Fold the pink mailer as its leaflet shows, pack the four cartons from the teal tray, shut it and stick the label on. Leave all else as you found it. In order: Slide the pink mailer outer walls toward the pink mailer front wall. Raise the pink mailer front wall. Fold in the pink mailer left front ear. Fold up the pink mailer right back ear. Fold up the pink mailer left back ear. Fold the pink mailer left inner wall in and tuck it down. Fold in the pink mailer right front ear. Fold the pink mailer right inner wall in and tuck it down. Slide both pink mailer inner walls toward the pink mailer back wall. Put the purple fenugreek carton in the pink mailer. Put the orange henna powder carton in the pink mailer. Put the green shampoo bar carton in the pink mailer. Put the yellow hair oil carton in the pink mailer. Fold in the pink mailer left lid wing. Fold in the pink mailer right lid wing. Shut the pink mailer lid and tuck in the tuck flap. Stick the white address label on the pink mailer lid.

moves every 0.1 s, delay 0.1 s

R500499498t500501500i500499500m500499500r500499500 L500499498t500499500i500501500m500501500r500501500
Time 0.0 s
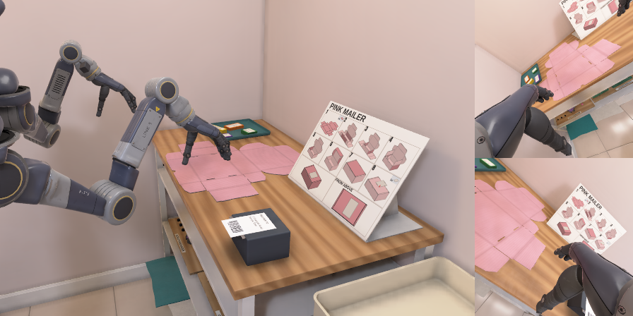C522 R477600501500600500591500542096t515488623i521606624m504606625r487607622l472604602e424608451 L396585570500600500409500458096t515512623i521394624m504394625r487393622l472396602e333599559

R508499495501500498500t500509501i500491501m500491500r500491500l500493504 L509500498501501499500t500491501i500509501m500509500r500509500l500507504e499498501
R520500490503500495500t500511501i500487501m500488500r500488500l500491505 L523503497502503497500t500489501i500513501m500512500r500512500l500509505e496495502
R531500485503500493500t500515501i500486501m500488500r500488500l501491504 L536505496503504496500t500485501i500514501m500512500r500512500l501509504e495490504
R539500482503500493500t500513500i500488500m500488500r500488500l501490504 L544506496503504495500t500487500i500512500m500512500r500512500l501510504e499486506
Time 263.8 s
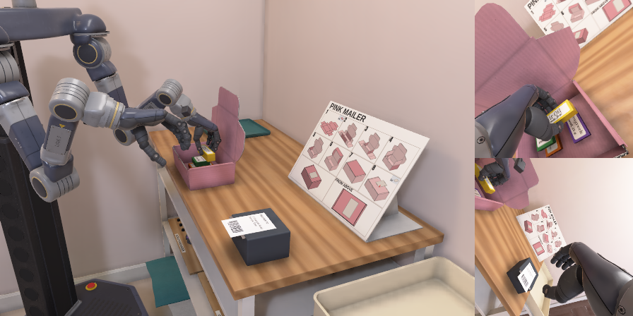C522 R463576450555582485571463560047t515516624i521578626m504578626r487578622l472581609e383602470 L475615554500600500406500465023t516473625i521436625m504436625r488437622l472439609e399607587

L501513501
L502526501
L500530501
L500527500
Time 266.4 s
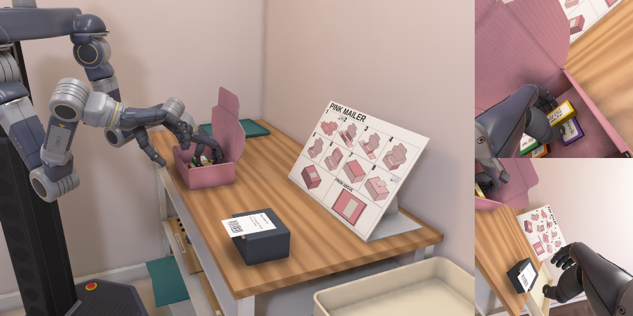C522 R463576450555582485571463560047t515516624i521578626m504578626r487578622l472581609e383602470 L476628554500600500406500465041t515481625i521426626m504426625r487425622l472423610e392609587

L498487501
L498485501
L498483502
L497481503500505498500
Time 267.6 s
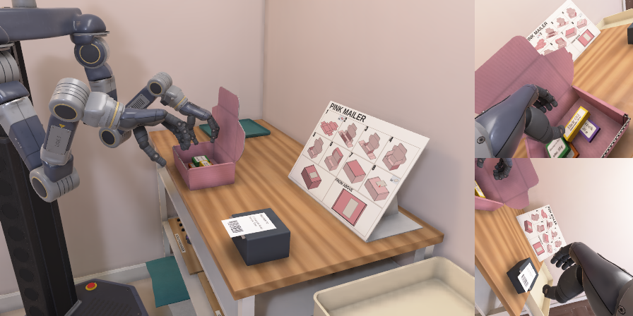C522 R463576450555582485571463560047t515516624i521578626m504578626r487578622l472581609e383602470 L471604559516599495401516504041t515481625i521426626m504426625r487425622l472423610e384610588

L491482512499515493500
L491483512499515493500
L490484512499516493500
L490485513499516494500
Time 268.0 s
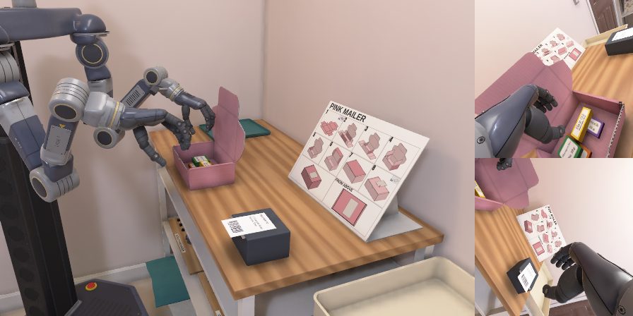C522 R463576450555582485571463560047t515516624i521578626m504578626r487578622l472581609e383602470 L468597564524596488407527527041t515481625i521426626m504426625r487425622l472423610e379611587

L490486513500515494500
L491487512500515494500
L492489511499513494500
L493491509499508496500
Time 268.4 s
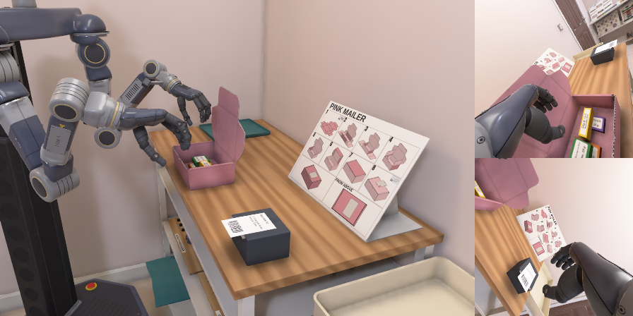C522 R463576450555582485571463560047t515516624i521578626m504578626r487578622l472581609e383602470 L464590569530594482419535547041t515481625i521426626m504426625r487425622l472423610e380611587

L494493507
L496496504
L498498502
hold
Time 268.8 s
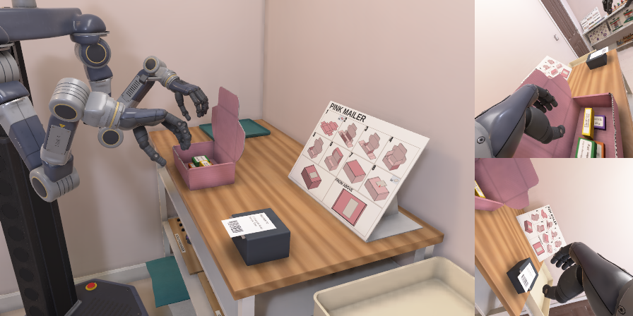C522 R463576450555582485571463560047t515516624i521578626m504578626r487578622l472581609e383602470 L462588572532593480422538550041t515481625i521426626m504426625r487425622l472423610e381611588

L499499501
hold
hold
hold
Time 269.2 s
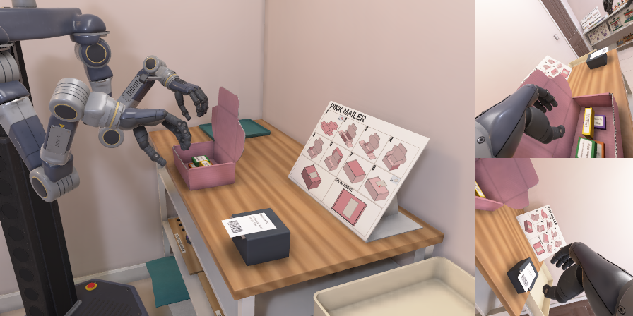C522 R463576450555582485571463560047t515516624i521578626m504578626r487578622l472581609e383602470 L462588572531593480422537550041t515481625i521426626m504426625r487425622l472423610e382611588

B500497507
B500491519
B499485532
B499480544
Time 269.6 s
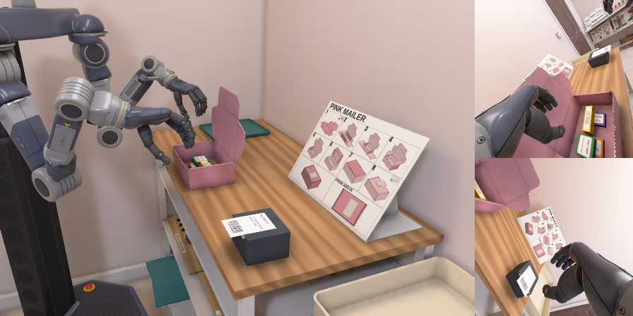C522 R467576454556582488567463564047t515516624i521578626m504578626r487578622l472581609e385602469 L460588575532593481419537546041t515481625i521426626m504426625r487425622l472423610e378611587

B499475554
B500471562
B500469569
B500468573
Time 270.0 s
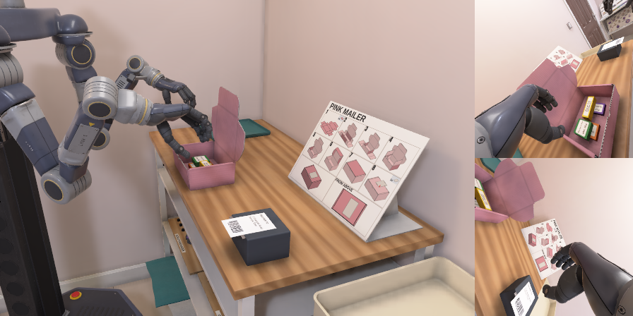C522 R477576466557582499554463575047t515516624i521578626m504578626r487578622l472581609e395602466 L447588584535593488412537530041t515481625i521426626m504426625r487425622l472423610e365611580

B500467574
B500467572
B499469568
B499472562
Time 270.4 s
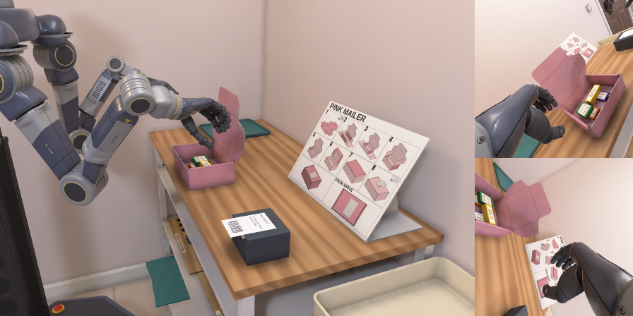C522 R487576483556582512536463586047t515516624i521578626m504578626r487578622l472581609e406602465 L432588591537593496408537510041t515481625i521426626m504426625r487425622l472423610e352611570

B500475554
B500480544
B499486532
B499492519
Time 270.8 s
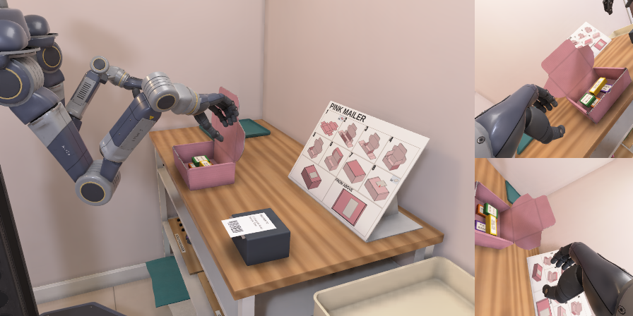C522 R491576495554582520524463590047t515516624i521578626m504578626r487578622l472581609e413602466 L421588594537593501407537497041t515481625i521426626m504426625r487425622l472423610e345611562

hold
hold
hold
hold
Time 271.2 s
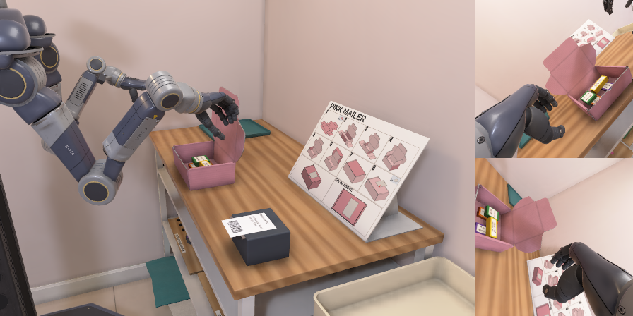C522 R491576496554582520523463590047t515516624i521578626m504578626r487578622l472581609e414602466 L420588595537593502407537496041t515481625i521426626m504426625r487425622l472423610e345611562

hold
hold
hold
hold
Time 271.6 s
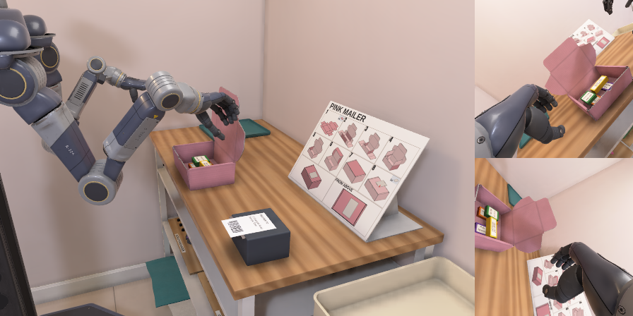C522 R491576496554582520523463590047t515516624i521578626m504578626r487578622l472581609e414602466 L420588595537593502407537496041t515481625i521426626m504426625r487425622l472423610e345611562

hold
R499503500e500503500 L499503500e500503501
R499510499e500510500 L499510499e500510501
R499518499e500518500 L499518499e500518499
R499523500e499522500 L499523499e500521498
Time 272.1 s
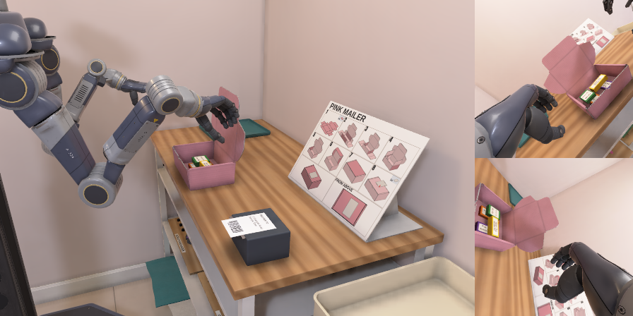C522 R491581496554582520523463590047t515516624i521578626m504578626r487578622l472581609e413607466 L420593595537593502407537496041t515481625i521426626m504426625r487425622l472423610e345615561

R499524500e498522500 L499524500e499522497
R499521500e499521500 L499521500e500521499
R499515499e504518500 L499515500e502520505
R499507499e505511501 L499507500e503513507
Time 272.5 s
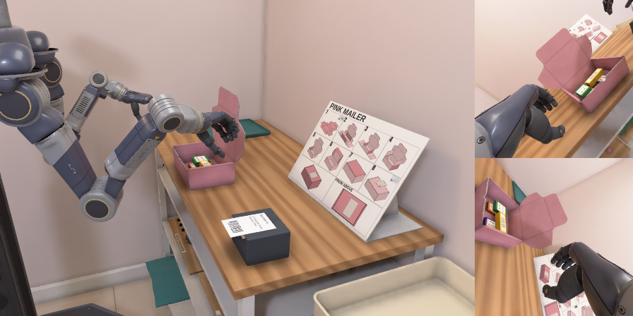C522 R491590496554582520523463590047t515516624i521578626m504578626r487578622l472581609e413616466 L420602595537593502407537496041t515481625i521426626m504426625r487425622l472423610e345624561

hold
hold
hold
hold
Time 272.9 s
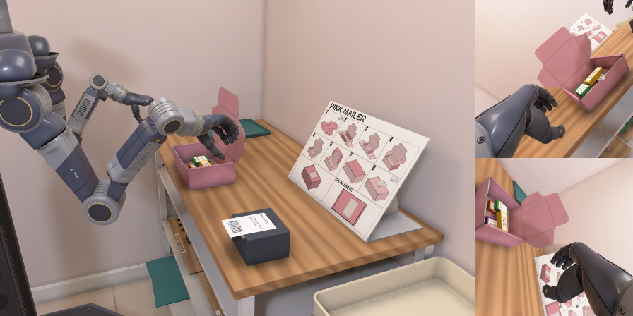C522 R491591496554582520523463590047t515516624i521578626m504578626r487578622l472581609e414617466 L420602595537593502407537496041t515481625i521426626m504426625r487425622l472423610e345625562

R491504513500505504500t500501500i500499500m500499500r500498500l500498500 L508501505492499500500t500501500i500498500m500498500r500499500l500498500
R482507527500511509500i500498500 L518501511485497500500t500510500i500490500m500490500r500490500l500490500
R476509537500513511500 L524501516482497500500i500489500m500489500r500489500l501492500
R473511541500513511500 L527501518482497500500
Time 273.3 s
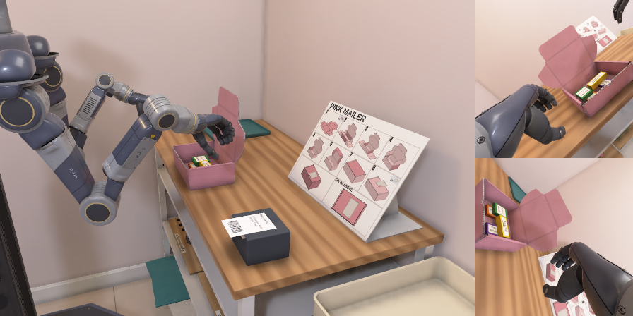C522 R484594506546588514538466586045t515517624i521577626m504577626r487577622l472579609e409618469 L427603598537592485407535486055t515488625i521418626m504418625r487417622l473415610e349624569

R472512541500512510500 L529501519482496500500l500497499
R472512540500512510500 L530502518483496499500
R472512540500513511500 L530502517483496499500l499498500
R472512541500513511500 L530502517483496500500
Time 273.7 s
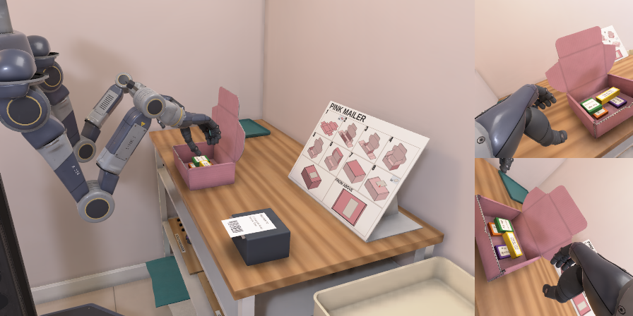C522 R472600524533594505559475577045t515517624i521576626m504577626r487576622l472579609e404619474 L441604606538585463408529473062t515491625i521415626m504415625r487414622l473412609e356620579

R473513541500512511500 L530502518483496500500
R473513540500512511500 L530503517482496499500
R473513540500513510500 L530503516482496499500
R474514539500513510500 L530503516483496500500
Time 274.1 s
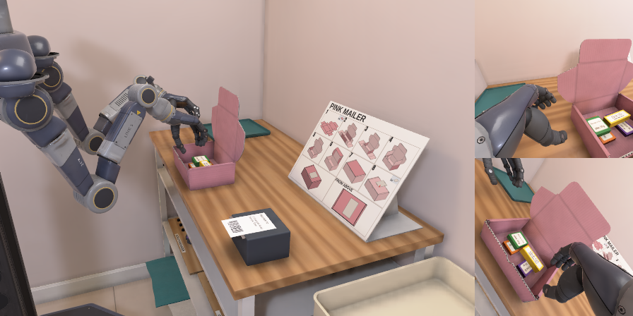C522 R460606542518598500576486563045t515517624i521576626m504577626r487576622l472579609e403617483 L455605613540571443410520461062t515491625i521415626m504415625r487414622l472412609e364615587

R474516539500512511500 L531504515483496500500
R474517538500512511500 L531505514483496500500
R475520536500513511500 L531505513483496499500
R479524531501512510500 L532505511483496499500
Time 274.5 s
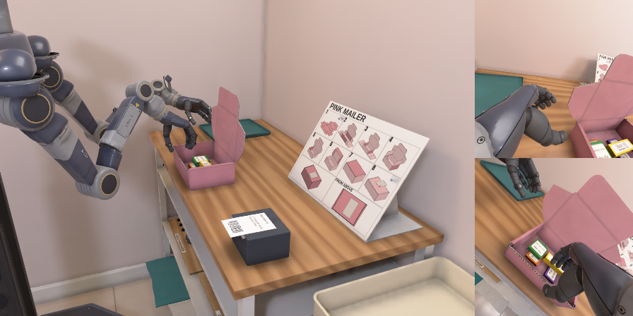C522 R448614560501600497588500547045t515517624i521576626m504577626r487576622l472579609e401613493 L469606619543554428412508453062t515491625i521415626m504415625r487414622l472412609e372609592

R487530517501507506500 L532506509487497500500
R495535504 L532505505491497500500
R499534498 L530502500495498500500
R500529498 L525501497
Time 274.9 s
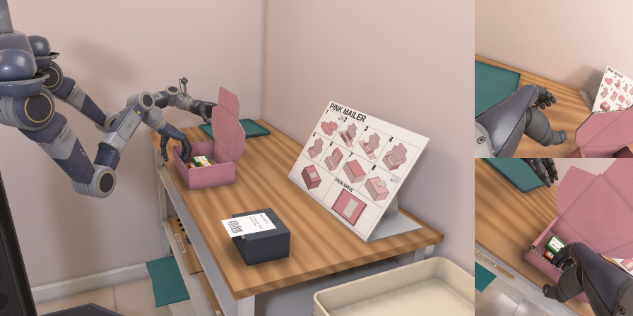C522 R444629565496600498591505542045t515517624i521576626m504577626r487576622l472579609e398615491 L483608622546542421414499450062t515491625i521415626m504415625r487414622l472412609e382600596

R500523498 L514500498
R499517499
R499513499 L499499499
R499511499
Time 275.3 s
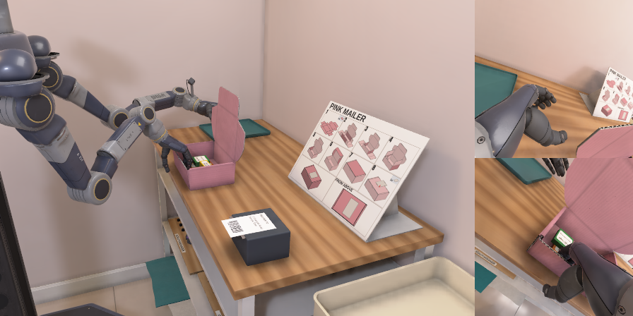C522 R445636565497600499591503542044t515517624i520575625m504576625r487576622l472579609e396617487 L487608622546542422414500449062t515491625i521415626m504415625r487414622l472412609e384598596

R498512498i501501500m501500500
Ri501502500
hold
Ri501503501
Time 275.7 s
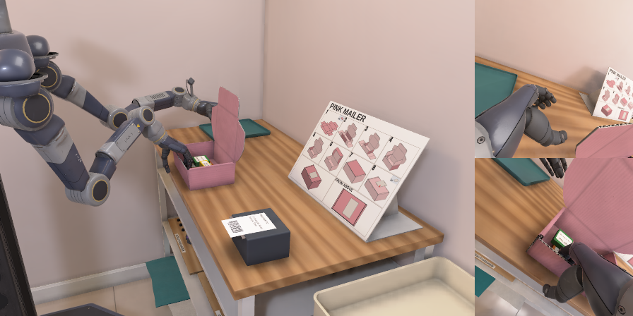C522 R445636565498600500591502541042t515517624i520574624m504575624r487576622l472579609e396617487 L487608621546542422414500449062t515491625i521415626m504415625r487414622l472412609e384598596

Ri502504501m500502501
Ri502505501
Rm500503501 L501499495
Ri502505502m500503502 L503499487e497505497
Ri502506502 L505500481500501500500
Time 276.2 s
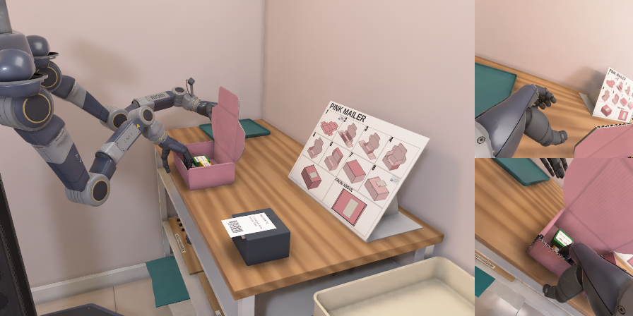C522 R445636565498600500591502541043t515517624i521574625m504575624r487576622l472579609e396617487 L488608619546542422414500449062t515491625i521415626m504415625r487414622l472412609e384599596

L505500479
L500499482
Ri502507501 L491499488
Rm500503502 L485499491t500501500
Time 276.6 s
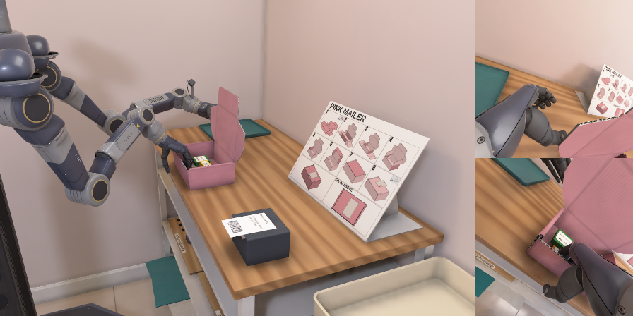C522 R445636565498600500591501541043t515517624i521574625m504575625r487576622l472579609e396617487 L487608612546542422414500450061t515491625i521415626m504415625r487414622l472412609e381604592

L483499492
Ri502508501m499504502 L483499488t500502499
L483500481t500503499
Ri502508501 L487499476t500504499
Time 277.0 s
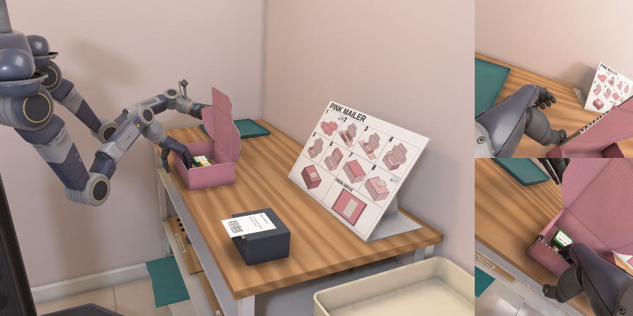C522 R445636565498600500591501541043t515517624i521575625m504575625r487576622l472579609e396617487 L480608606546542422414500449058t514488624i521415626m504415625r487414622l472412609e375610587

L494498474t501506500
Ri501508501m500505502 L502496474500501500500t502508500
L507494476t504509500
L508495482t504508500
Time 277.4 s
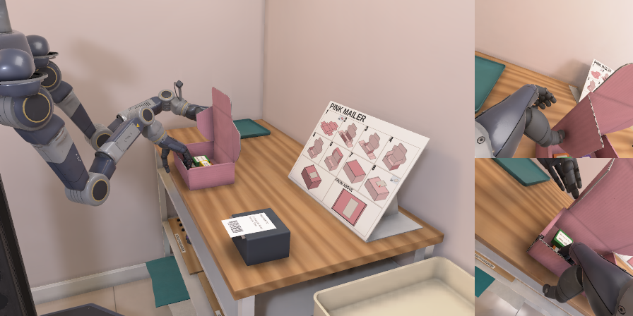C522 R445636565498600500591501542044t515517624i522576626m503576625r487576622l472579609e396617487 L479606597546542422413500450062t513492624i521415626m504415625r487414622l472412609e373613583

L505498491t504505500
Rm501505501
Lt503500501
L501500499t503499501
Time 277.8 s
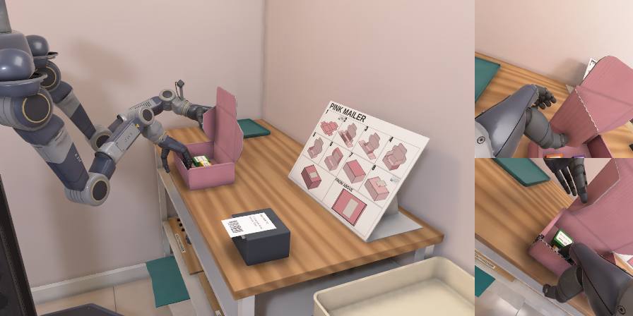C522 R445636565498600500591501542044t515517624i522577626m504576625r487576622l472579609e396617487 L480605595545542421413500450067t515497624i521415626m504415625r487414622l472412609e373613582

Ri500506500 L502500497499501500500t501494501i500505500m500505500r500505500l500504500
L505499492498505499500t500494500
L507498489497507498500m500505500r500505500l500504500
Rm501503502 L507498488497507498500t500495500i500505500m500505500r500505500l500503500
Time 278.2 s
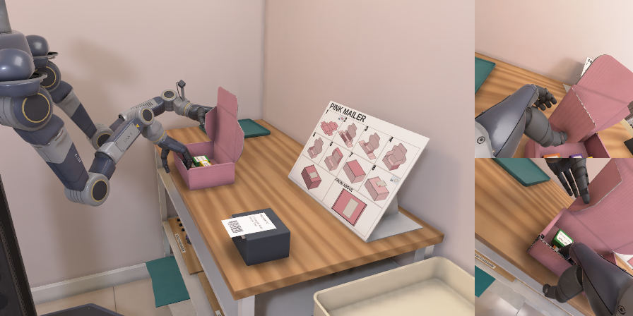C522 R445636565498600500591501542045t515517624i521577625m504577625r487576622l472579609e396617487 L481605592541539417410500456057t514491624i521419626m504419625r487418622l473416610e375612583

L506499488497507499500t501501500i500505500m500505500r500505500l500503500
L506498488496507499500i500505500m500505500r500505500l500503500
L505498491497505499500i500505500m500505500r500505500l500503500
L503499496i500506500m500505500r500505500l500503500
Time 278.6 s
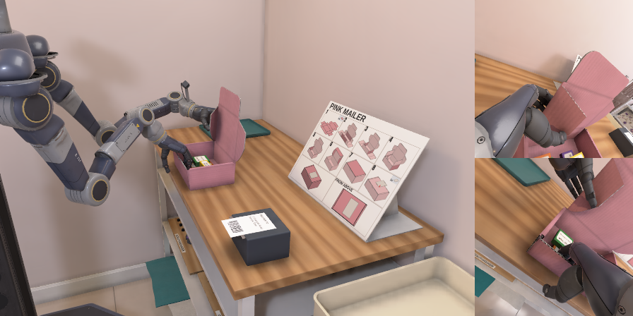C522 R445636565498600500591501542045t515517624i521577625m504577625r487576622l472579609e396617487 L484604587533534412406500465053t514493624i521425626m504425625r487424622l473420610e379610584

Ri499505501 L501500499500501500500i500505500m500505500r500505500l500503500
Li500506500m500505500r500506500l500503500
Li500506500m500505500r500506500l500503500
Li500506500m500505500r500506500l500503500
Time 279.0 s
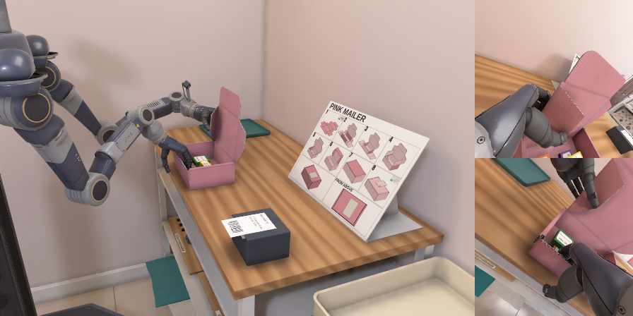C522 R445636565498600500591501542044t515517624i521576625m504577625r487576622l472579609e396617487 L484604587532534412406500466046t514493624i521432626m504432625r487431622l473424610e379609584

Ri500505501 Li500506500m500505500r500506500l500503500
Rm500503502 Li500506500m500505500r500506500l500503500
Li500506500m500505500r500506500l500504500
Ri500505501 Li500506500m500505500r500506500l500504500
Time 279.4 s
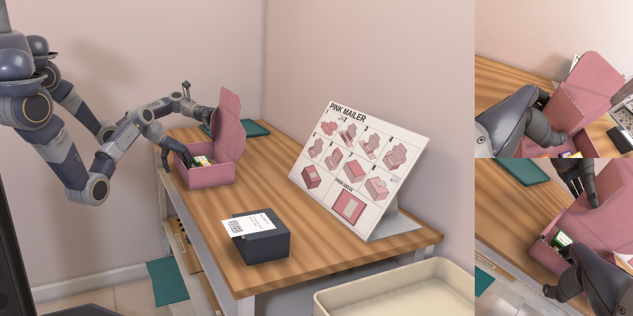C522 R445636565498600500591501542044t515517624i521576625m504577625r487576622l472579609e396617487 L484604587532534412406500466041t514493624i521439626m504437625r487438622l473427610e379609584

Li500506500m500505500r500506500l500504500
Li500502499m500505500r500506500l500505500
Rm500503502 Lm500505500r500506500l500505500
Lm500505500r500505499l500506500
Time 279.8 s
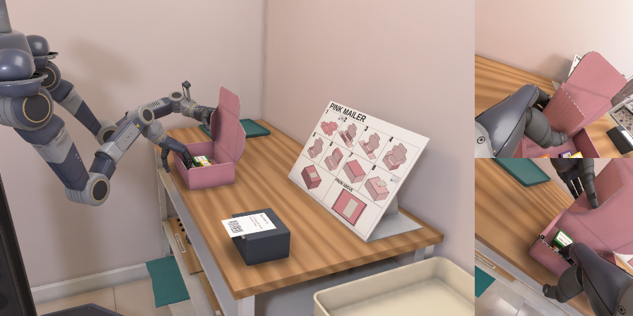C522 R445636565498600500591501542044t515517624i521576626m504576625r487576622l472579609e396617487 L484604587532534412406500466036t514494624i521442625m504444625r487446622l472433610e379609584

Lm500505500l500506500
Lt502477499i499508498m500504498r500503499l500512500
Ri501505501m500503502 Lt503460493i499516494m501507496r501504498
L501501498t505449485i498522490m501510493r501506497
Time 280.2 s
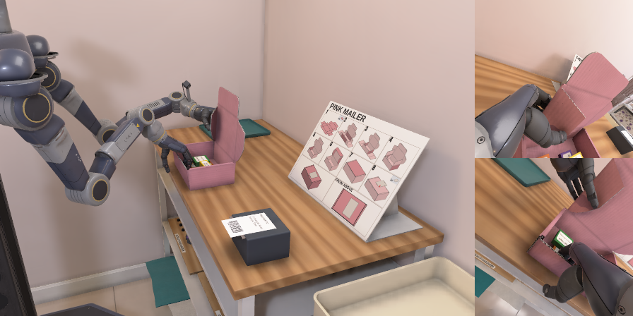C522 R445636565498600500591501542044t515517624i521576626m504576625r487576622l472579609e396617487 L484604587532534412406500466017t515479624i521447624m504447625r487448622l472445610e379609584

Lt503465487i499519490m501511493r501508496
Ri501505500 Lt503471487i497524489m501517493r500502499l500505499
Lt503471487i497525488
Lt503469486i498527487m501518493r501502499
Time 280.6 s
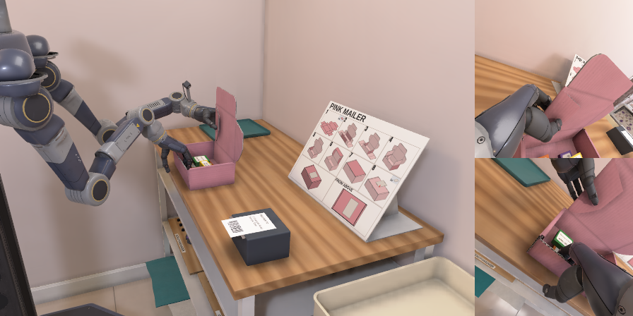C522 R445636565499600500591501542044t515517624i521576626m504576625r487576622l472579609e396617487 L484604587532534412406500466002t515469623i521452624m504452624r488451620l472450609e379609584

Lt503467485r501502499
hold
hold
hold
Rt500492500i501514500m499513501r500509500l500508500 L500501499500500500500t501481494i499512494m501508495
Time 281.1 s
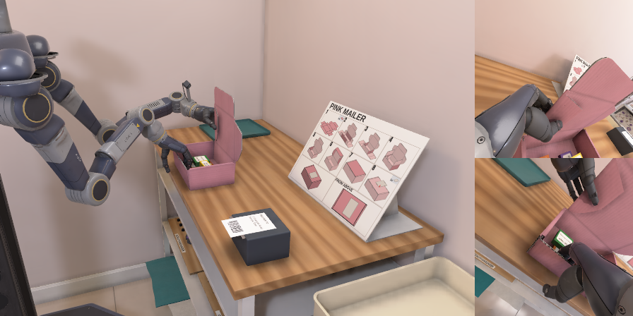C522 R445636565499600500591501542044t515517624i521576625m504576625r487576622l472579609e396617487 L484604587532534412406500466002t515471623i521454624m504454625r488452620l472451609e379609584

Rt500491500i501517499m499516501r500510500l501507501 L500501502t500499500i500499500m500501500r499500500
Ri501519499m499517501r500508500 L500501506t500501500i500499500m500498500r500498500l500498500
Ri501518499m500516501l500503500 L498501511t500502500i501497500m498497500r500497500l500497500
Rm500515501 L495501518t500503499i500497500m499497499r500495500l499495500
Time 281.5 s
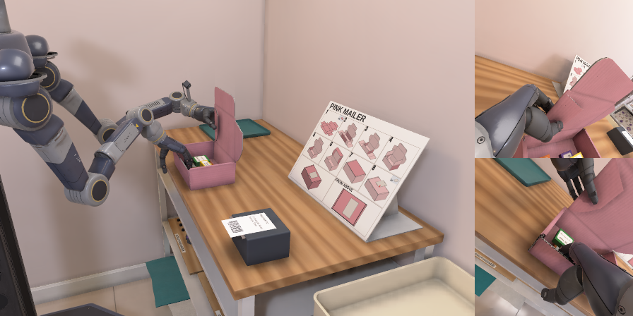C522 R444636565498600500591502542062t515509624i522590625m504581624r487586622l473586610e396617487 L484604589532534412406500466008t515474624i520451625m505451626r488451619l472450609e380608585

Rm500516502 L492501522500499500500t500506500i500488501m499489500r500491501l499488501
Ri500502500m500516502 L489500524t500513500i500474500m499477499r500480502l500479501
R501509497i499498500 L488499524t500521500i500473499m499475500r500477502l500474501
R501503498i499496501m500516503 L487500525t500513500i500480499m500484499r500483501l501481500
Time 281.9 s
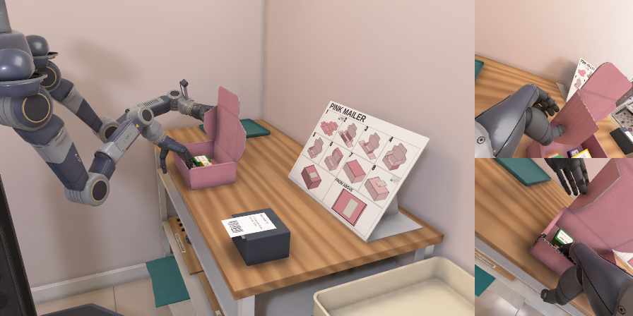C522 R444636565498600500591502542066t515508624i522595624m504583624r487586622l473588609e396617487 L479604600533534412406500465043t515487624i521428625m504430625r488432621l471430610e379607589

R500495498498501503500i499494501 L486500522501500501500t500502500i500492500m500490500r500488500l501489499
R498480498i500493501m500514502 L481499510507501503500t500494501i500499501
R496465497i500494500m500506500 L475496497513501505500t500493501
R494455496m500491499 L469495486515501506500e480513498
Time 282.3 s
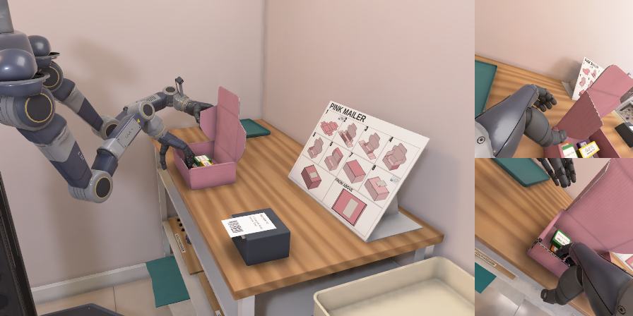C522 R444628565496600498591504541070t515508624i521588625m504599627r487586622l473588609e397615490 L471604606531544416406500465052t515488625i520421625m504421625r488420622l472419609e375608591

R496455495501500500500i500498500m500487499 L465495481516502505500
R503462489507501502500 L465497478516502505500
R512470481513503504500m500494499 L467497475516502506500
R522477472516504505500 L470497472515502507500
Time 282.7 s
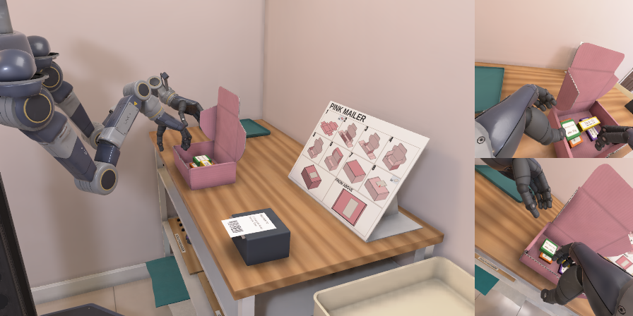C522 R445611561493599509592503539063t515508624i521586625m504586625r487586622l473588609e400613493 L456604597525566429406500467050t515486625i520421626m504421625r488420621l472419609e366614588

R529481466517504505500m500499500 L473497469515502506500
R533486464517503505500 L477498465516502506500
R535491464517503505500 L483499461516502506500
R536495464517504504500 L491501458515502506500
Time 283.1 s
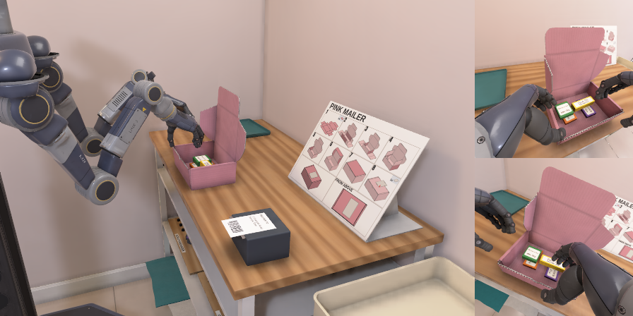C522 R459605547487593535594500535063t515508624i521586625m504586625r487586622l473588609e402616486 L445603583517583446405499469050t515486625i520421626m504421625r488420621l472419609e362618583

R537498464517504504500 L498502457515502507500
R538500465517504505500e503502490 L503502457516502506500
R538502466516504505500 L508503457516502506500
R538502467516504504500 L510505458515501506500
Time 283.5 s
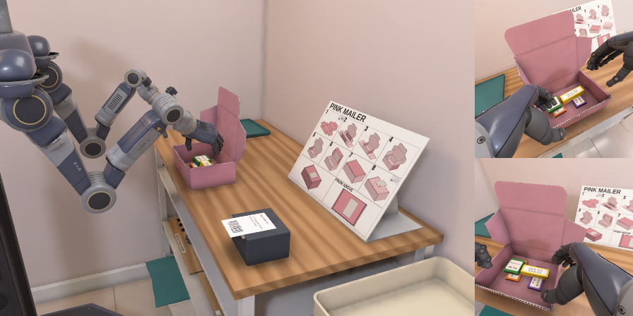C522 R476604532483580558596499529063t515508624i521586625m504586625r487586622l473588609e404617481 L446605565508594467404498470050t515486625i520421626m504421625r488420621l472419609e368616581

R539502468517504504500 L512507459515501506500
R541503471517504505500 L512511461516502506500e528488498
R542504476517504505500 L511515463515502505500e525489495
R544505484517505504500 L508523471512501504500e514495492
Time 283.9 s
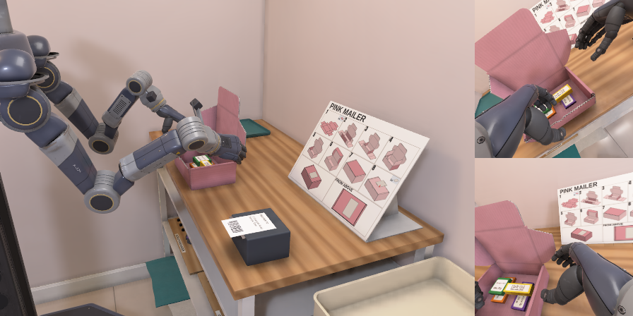C522 R494605521482561577597499524062t515508624i521586625m504586625r487586622l473588609e412615479 L451610549499600490404496472050t515486625i520421626m504421625r488420621l472419609e380612579

R545506492516505504500 L505530480509501503500
R544506504512503503500 L502535490
R542506516509502502500 L499537497
R536505524505502501500 L498534501
